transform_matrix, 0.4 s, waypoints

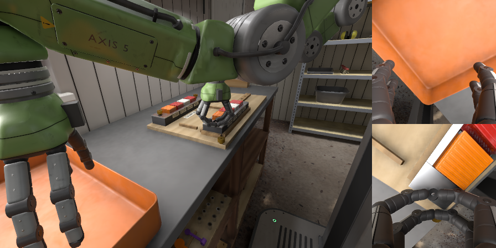R 378 157 906, 0 0 -100, -78 -63 0, 11, tips 19 -14 130, 18 13 129, -18 7 130, -18 -5 130. L 412 598 967, 0 0 -100, 83 -56 0, 126, tips 18 74 147, 18 -74 147, -18 -74 147, -18 74 147. Base. Camera 156 652 1152, 52 -75 -40, -83 -55 -6
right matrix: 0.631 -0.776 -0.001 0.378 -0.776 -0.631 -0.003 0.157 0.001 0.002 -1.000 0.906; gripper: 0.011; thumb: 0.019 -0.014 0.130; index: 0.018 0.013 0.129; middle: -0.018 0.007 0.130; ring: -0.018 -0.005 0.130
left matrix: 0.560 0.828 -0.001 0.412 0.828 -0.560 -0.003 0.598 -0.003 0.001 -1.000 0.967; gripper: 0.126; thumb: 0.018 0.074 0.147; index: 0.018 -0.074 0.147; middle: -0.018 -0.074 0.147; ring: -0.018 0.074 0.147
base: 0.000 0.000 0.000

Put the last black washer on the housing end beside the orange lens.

right matrix: 0.631 -0.776 0.000 0.378 -0.776 -0.630 -0.030 0.158 0.023 0.019 -1.000 0.912; gripper: 0.000; thumb: 0.019 -0.011 0.129; index: 0.018 0.007 0.127; middle: -0.018 0.001 0.127; ring: -0.018 0.000 0.127
left matrix: 0.560 0.828 -0.001 0.412 0.828 -0.560 -0.003 0.597 -0.003 0.001 -1.000 0.967
